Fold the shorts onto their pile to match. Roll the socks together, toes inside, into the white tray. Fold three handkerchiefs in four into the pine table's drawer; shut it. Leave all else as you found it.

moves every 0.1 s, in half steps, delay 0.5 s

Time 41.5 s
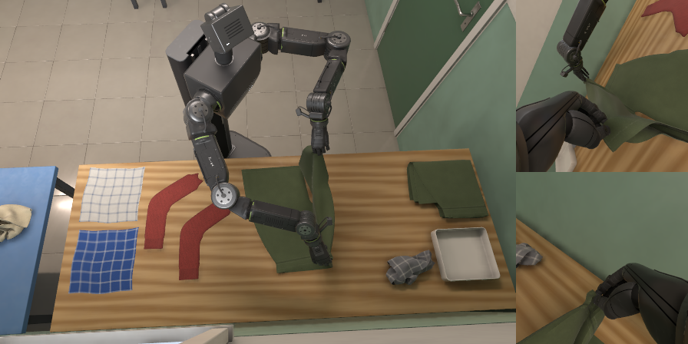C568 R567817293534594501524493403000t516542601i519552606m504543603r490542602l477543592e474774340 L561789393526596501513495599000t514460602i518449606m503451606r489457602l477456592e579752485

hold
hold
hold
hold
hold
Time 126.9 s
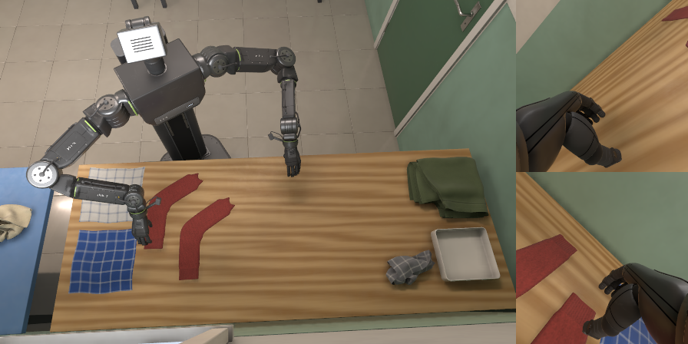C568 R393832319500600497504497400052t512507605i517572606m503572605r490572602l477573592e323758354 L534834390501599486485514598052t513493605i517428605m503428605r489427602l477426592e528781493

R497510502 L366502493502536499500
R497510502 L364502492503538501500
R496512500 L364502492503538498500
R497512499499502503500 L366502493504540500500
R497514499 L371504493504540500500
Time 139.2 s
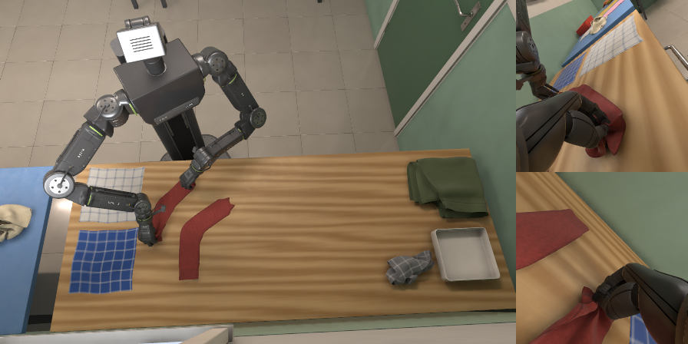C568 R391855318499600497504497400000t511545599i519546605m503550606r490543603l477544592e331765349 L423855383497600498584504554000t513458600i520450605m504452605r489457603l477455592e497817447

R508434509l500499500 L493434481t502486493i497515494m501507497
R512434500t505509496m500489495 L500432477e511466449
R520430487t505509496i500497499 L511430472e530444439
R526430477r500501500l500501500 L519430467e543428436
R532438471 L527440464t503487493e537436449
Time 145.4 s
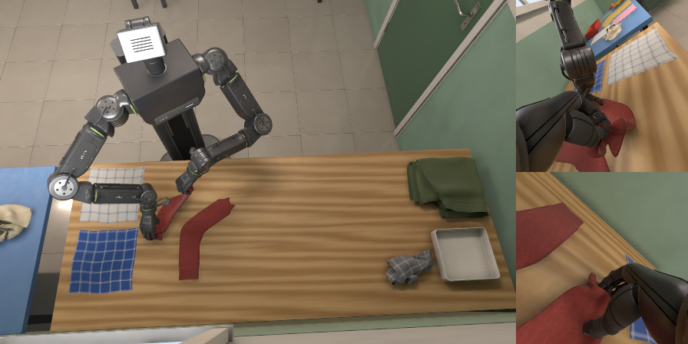C568 R392855328500600496487496401050t512509605i518571606m503574605r489574602l477576591e333769348 L427827367497600498584503554000t512458602i518450606m503453606r489458602l476457592e503801426

Rt500487501i500509500m500505500r500507500l500507500
R499502503498500501500t500489501i500504500m500501500r500503500l500503499
Rt500488501i500502500m500501500r500502500
Rt500492500i500497500m500498500r500498500l500498500
R499504503497500499500t499492500l500498500
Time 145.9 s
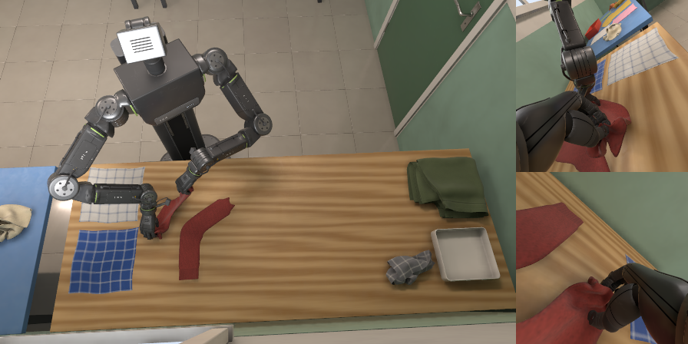C568 R391855328500600495487495401030t513521604i518562605m504566605r489564602l477566592e333769348 L427827367497600498584503554000t512458602i518450606m503453606r489458602l476457592e503801426

Rt500499500i500496500m500496500r500496500l500496500
Rt500510500i500496500m500498500r500495500l500495500
R500504504497500502500t502525495i500489499m500495499
Rt504539486i499481496m500491498r500496500l500497500
Rt505539482i499478494m500488497r500495500l500496500
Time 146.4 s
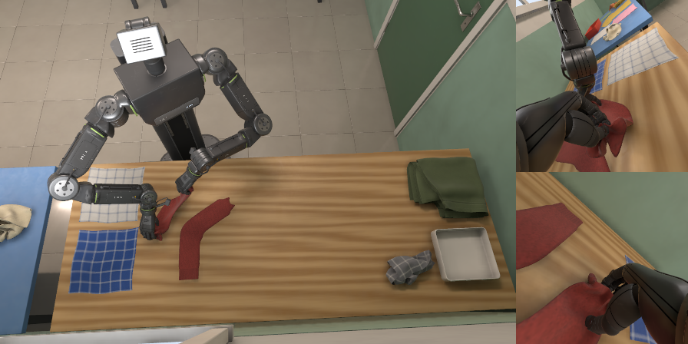C568 R391855327499600495487495401043t513513604i518568605m503568605r489569602l477570592e333769348 L427827367497600498584503554000t512458602i518450606m503453606r489458602l476457592e503801426

Rt503523489m500489498r500493500l500493500
Rt501507498i500490497r500492500l500492500
Rt500501501i500492498m500496500r500494500l500493500
Rt499498502i500493499m500497500r500495500l500495500
Rt499494504i500495500m500499501l500497500
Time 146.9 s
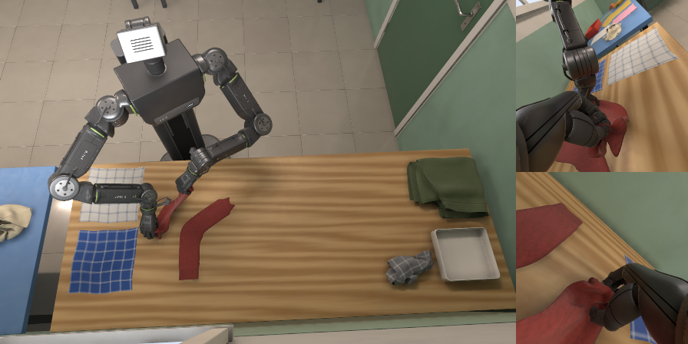C568 R391856328499600493487493401014t514533600i518557604m504562604r489563602l477565592e334769348 L427827367497600498584503554000t512458602i518450606m503453606r489458602l476457592e503801426

R501500502498500501500t499499502i500493499m500497500r500497500l500498500
Rr500497500l500498500
Rt501509496i500491497m500495499r500497500l500497500
R499500503t501510496i500491497
Rt502516492i500487495m500493498r500498500
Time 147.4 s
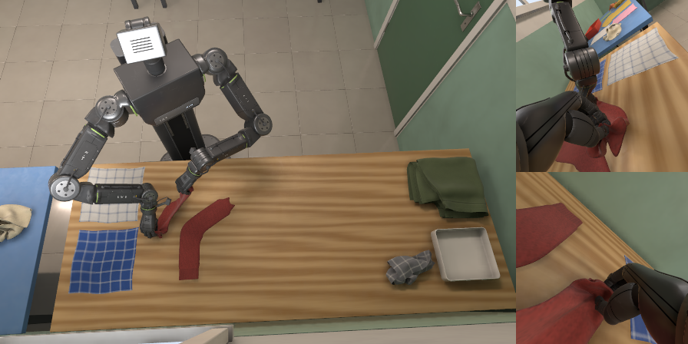C568 R391856327499600493487492401002t515540599i517554605m503555604r489554602l477555592e334770348 L427827367497600498584503554000t512458602i518450606m503453606r489458602l476457592e503801426

R499500503499500498500t503524485i499482492m501491496l500499500
Rt504527482i499479491m501490496r500498500l500499500
hold
Rt504527482i501478491m500490496l500499500
R501500502t503527481r500498499l500499500
Rt503528481i497477490m500489496l500498500
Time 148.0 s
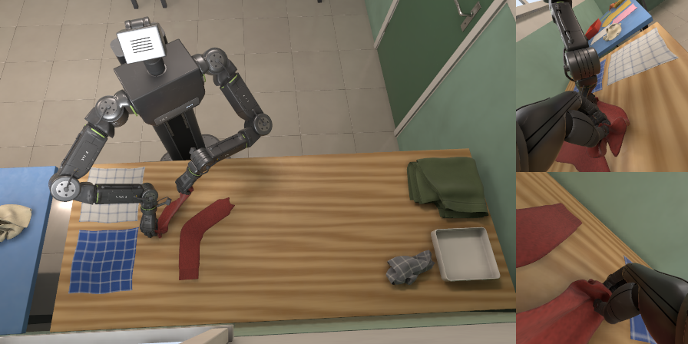C568 R391856327498600492487492401001t514538601i517552605m503553604r489550602l477551592e334770348 L427827367497600498584503554000t512458602i518450606m503453606r489458602l476457592e503801426

hold
Ri502476490r500499500
Rm500488495r500498500l500499500
Rt503528480
Ri499475489
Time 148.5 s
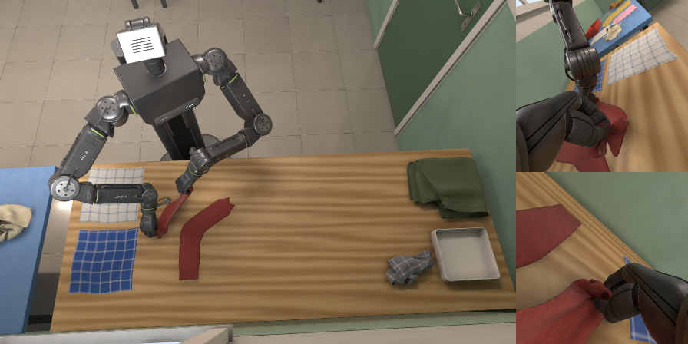C568 R391856327499600491487491401000t514540601i515553605m504552604r489548602l477550592e334770348 L427827367497600498584503554000t512458602i518450606m503453606r489458602l476457592e503801426

Ri500475489l500499500
Rt504529480
hold
Rr500499500
R501496502m501488495
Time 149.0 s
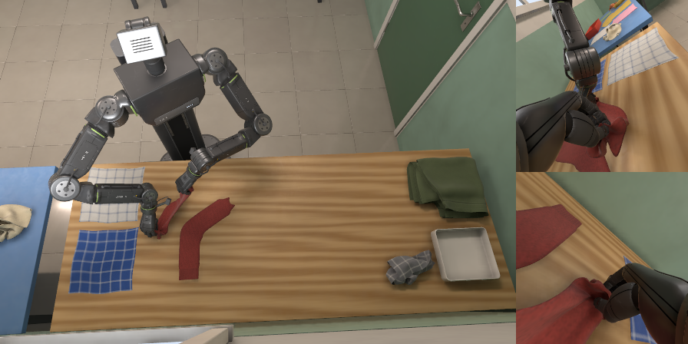C568 R391856327499600491487491401000t515540601i516553605m503551605r489546602l477548592e334770348 L427827367497600498584503554000t512458602i518450606m503453606r489458602l476457592e503801426

R504486500
R507472496501498502500 L501498502
R510458494501496502500i498474488m501488494r501498500l500499500 L503498501
R510448494500494500500t503530479
R511444491502494499500 L504498502
R513442490502494499500e488470503 L504498502
R516444488502494499500 L504500500
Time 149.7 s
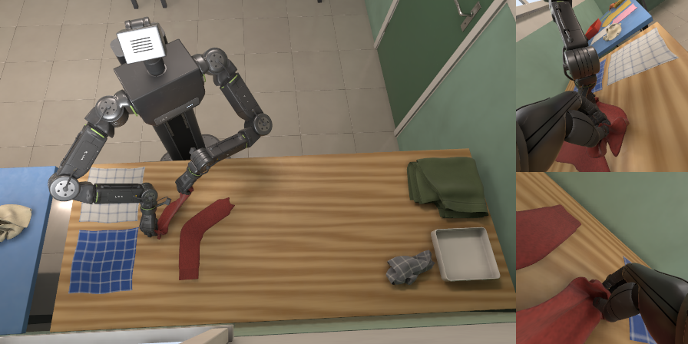C568 R392855327499600491487491401000t516540601i518553606m503551605r489546602l477547592e334769348 L427827367497600498584503554000t512458602i518450606m503453606r489458602l476457592e503801426

R519444486503494501500 L506500499
R523444484503494501500 L508500498
R528444480501494502500 L511498495
R531444478500494500500m501487494 L512496493
R535446473500494500500 L515496491
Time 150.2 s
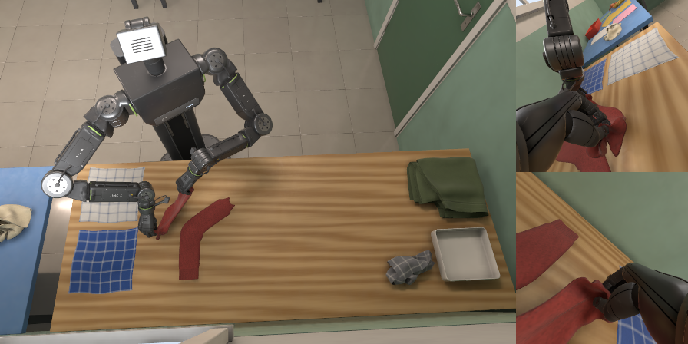C568 R394843325500600493491493401000t516540601i518553606m503551605r490545603l477546592e330764349 L427827367497600498584503554000t512458602i518450606m503453606r489458602l476457592e503801426

R537454472502494499500 L517496489
R539466471502494499500 L519498488
R539480471502494499500 L523500484500498500500
R540490470502492499500e537488480 L528502480
R543498467502492499500e543490478 L535504476500496500500
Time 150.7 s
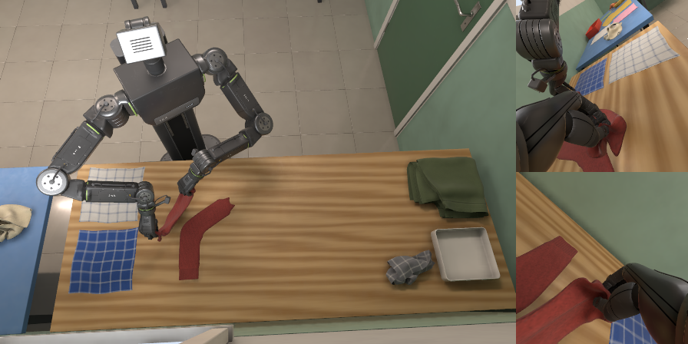C568 R399832321499600494495494400000t516540601i518553606m503550605r490545603l477546592e330760348 L429827365497600498584503554000t512458602i518450606m503453606r489458602l476457592e504800426

R541502468500492500500e540494480 L538506474
R537504472500494500500 L536506475498496501500
R530504479500496500500 L530506479
hold
R507498496500498500500
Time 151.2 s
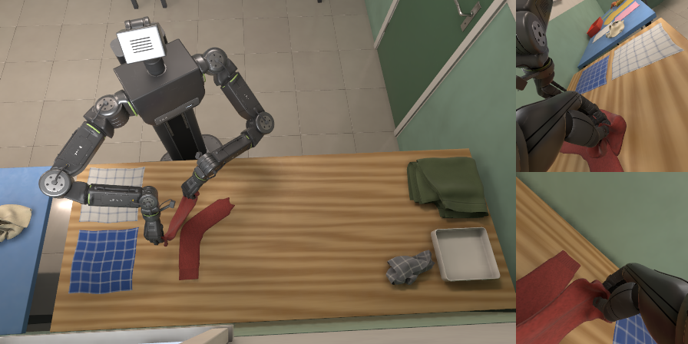C568 R408827314500600496500496400000t516540601i518553606m503550605r490545603l477546592e335758345 L434827362497600498584503554000t512458602i518450606m503453606r489458602l476457592e505799426

hold
hold
hold
hold
hold
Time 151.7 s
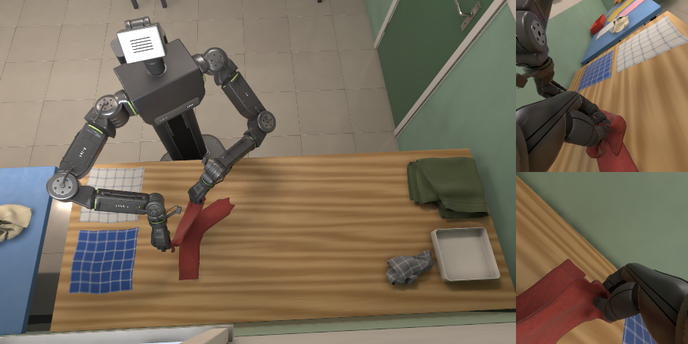C568 R414828309500600496504496400000t516540601i518553606m503550605r490545603l477546592e342757342 L440828357497600498583504556000t512458602i518450606m503453606r489458602l476457592e506798427

R504510502 L503508501
R506520501 L504520500
R509532499 L509532499
R510536496 L512536497
R513538494 L516538495
R519536493 L519536493
R526534489 L526534489
